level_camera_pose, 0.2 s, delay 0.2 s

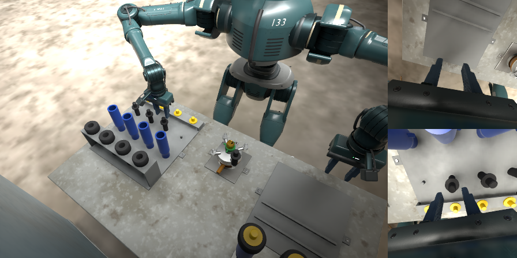R -170 700 670, -1 100 1, -88 -1 48, 39. L 376 587 309, -1 100 -1, -86 0 51, 40. Base. Camera 1537, -4 77 64, 100 5 0
R457675418499600501412499548039 L594647327499600499414500551040 B500500500

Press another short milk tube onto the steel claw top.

R457681417499600501412499548033
